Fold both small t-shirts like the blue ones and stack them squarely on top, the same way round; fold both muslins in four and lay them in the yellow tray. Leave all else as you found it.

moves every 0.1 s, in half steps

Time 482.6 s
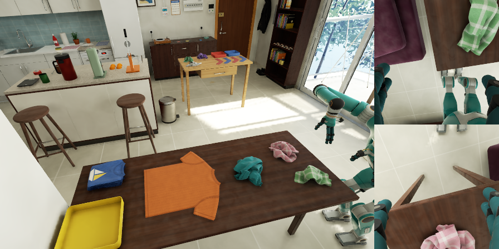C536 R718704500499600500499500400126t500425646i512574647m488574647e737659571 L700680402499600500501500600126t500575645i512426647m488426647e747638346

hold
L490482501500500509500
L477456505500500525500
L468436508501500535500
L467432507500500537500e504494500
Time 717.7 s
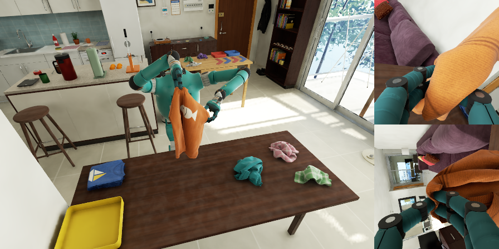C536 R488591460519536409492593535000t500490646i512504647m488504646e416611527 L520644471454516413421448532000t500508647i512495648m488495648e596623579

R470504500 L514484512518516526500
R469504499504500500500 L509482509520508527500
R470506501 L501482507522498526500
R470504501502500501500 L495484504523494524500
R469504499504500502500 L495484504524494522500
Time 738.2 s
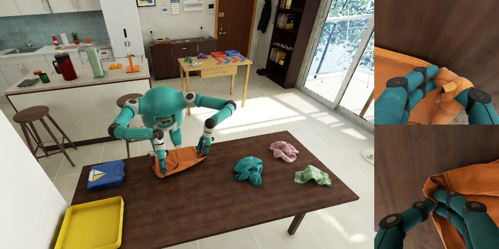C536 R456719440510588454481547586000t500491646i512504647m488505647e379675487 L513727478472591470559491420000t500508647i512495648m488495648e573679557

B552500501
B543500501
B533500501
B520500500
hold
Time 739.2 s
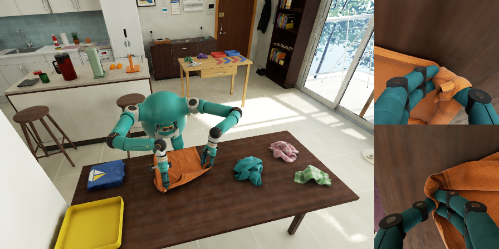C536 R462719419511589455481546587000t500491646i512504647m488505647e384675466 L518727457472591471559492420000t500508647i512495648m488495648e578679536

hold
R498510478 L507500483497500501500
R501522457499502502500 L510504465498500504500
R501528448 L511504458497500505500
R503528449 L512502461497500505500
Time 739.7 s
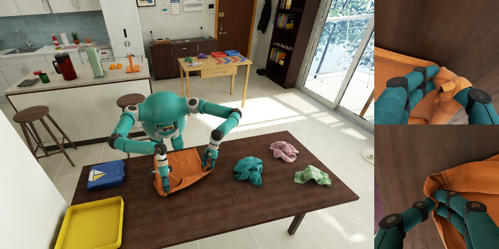C536 R463722412510589455481546587000t500491646i512504647m488505647e387676466 L519727452470591470559493420000t500508647i512495648m488495648e576681533

R500526450 L512502461497500505500
R500528450497502501500 L512502461497500505500
R501528448 L513502459
R499526452 L514502462496498503500
R497516469499502502500 L511502476496498503500
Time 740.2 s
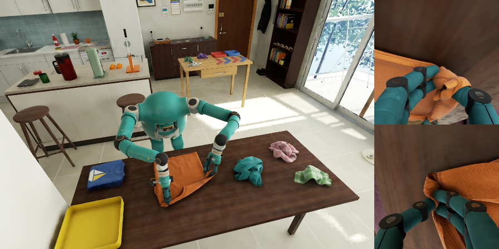C536 R465728400511588454481547586000t500491646i512504647m488505647e395680466 L522728442466589469559494420000t500508647i512495648m488495648e573684528

hold
hold
hold
R493504492i500491495m500491496
R494504490t500504497i500499497m500498498
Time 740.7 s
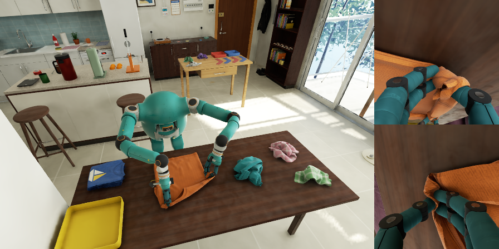C536 R465729398510588454482547586000t500491646i512504647m488505647e397681466 L522728441466588468559494420000t500508647i512495648m488495648e573684527

Rt500491499i500513499m500512499
R493502492t500481500i500518499m500521499
R496502491t500480501i500522500m500521500
R502502496
Rt500495500m500511501
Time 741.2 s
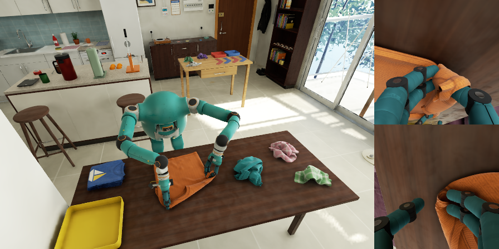C536 R464729396510588454482547586034t500472646i512524646m488523645e398681466 L522728441466588468560494420000t500508647i512495648m488495648e573684528

R500504500m500510501
Ri500504501
Rm500509502
Rm500509502
Ri500503501m500509502
R499504502t500496500i500506501m500513502
R498488504t500495500i500509500m500516501
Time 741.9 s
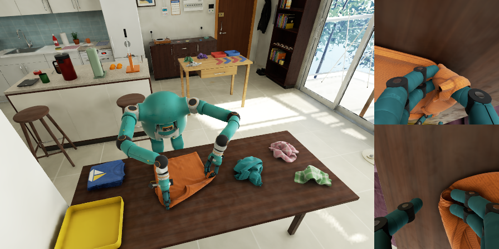C536 R464728396510588454482547586040t500471645i512529647m488527646e398680466 L522728441466588468560494420000t500508647i512495648m488495648e573684528

R495468504i500509500m500516501
R495454504i500504500m500512501
R494448506500502500500i500499500m500500501
R487448520504512497500i500497500m500493500
R479450539510526494500m500491499e476464503
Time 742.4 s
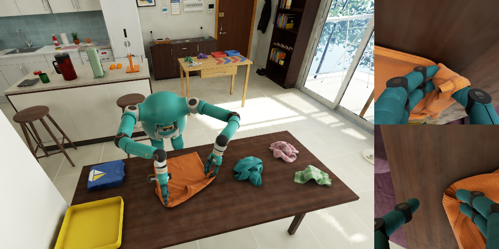C536 R462717399508589454485547587054t500466645i512535647m488540647e395675466 L522728441466588468560494420000t500508647i512495648m488495648e573684528

R475452550514532492500e474464502
R473450554516534493500e478472502
R473450554516534493500
R472450551516534493500
R472450551516534493500
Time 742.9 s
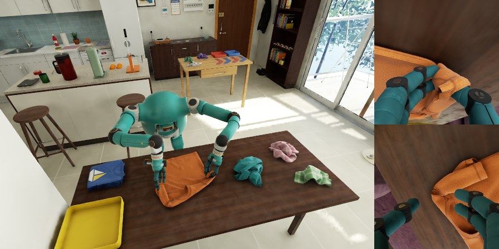C536 R455704413503593465516535592050t500466645i512533647m488534646e389667467 L522728441466588468560494420000t500508647i512495648m488495648e573684528

R472450551516534493500
R474452552515534494500
R474452552513534493500e480468507
R474450552514534492500e475452512
R470448550516534493500e472444517
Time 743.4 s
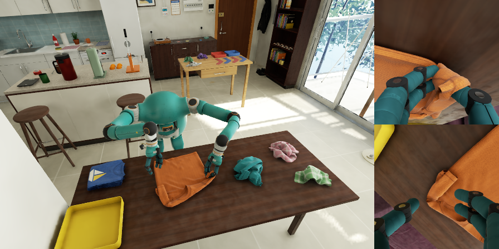C536 R447690427500597476547521586050t500466645i512533647m488534646e382659469 L522728441466588468560494420000t500508647i512495648m488495648e573684528

R470450550516534493500e472438521
R472452551516534493500e470440525 L500500500
R472450551514534492500e470448525
R473452549513532493500e471458523
R483470532509520496500e482474515
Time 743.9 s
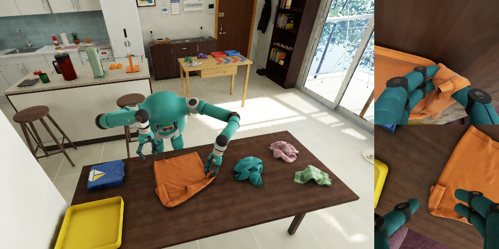C536 R439677441501599489572507569050t500466645i512533647m488534646e374644475 L522728441466588468560494420000t500508647i512495648m488495648e573684528

R494488511505508498500
hold
hold
hold
hold
L494500499 B501501502
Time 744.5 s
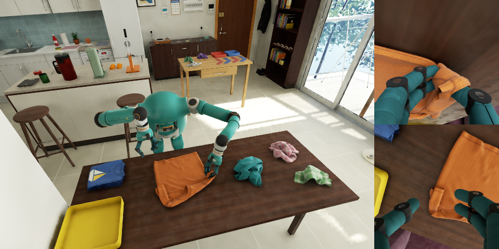C536 R438676443501600491575505566050t500466645i512533647m488534646e373643476 L522728441466588468560494420000t500508647i512495648m488495648e573684528

L484500500500502500500 B503502505
L475500500500504500500 B505503508
L466502500500506500500 B508504511
L457500499500506500500 B510505515
L450500500502506501500 B511506518
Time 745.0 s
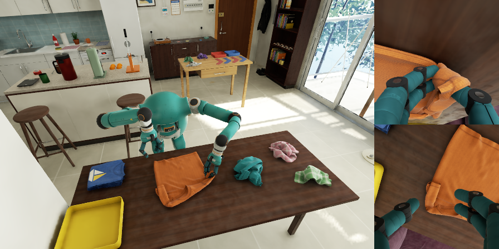C536 R446676440502600491572505569050t500466645i512533647m488534646e380643471 L522728441466588468559493420000t500508647i512495648m488495648e575685526

L444500501502508501500 B512507519
L442502502500508500500 B513507520
L440502501500508500500 B513507521
L440500501499508502500 B513508521
L442498502499508502500 B512508520
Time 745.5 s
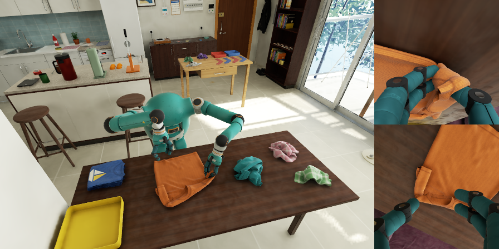C536 R462676435502600492567505574050t500466645i512533647m488534646e394643460 L522728441466588468560494420000t500508647i512495648m488495648e580687524

L449500502500508500500 B511507518
L453500502500506500500 B510505516
L461500501500506500500e488496484 B509504514
L470500501 B507504511
L481500501500502500500 B505503507
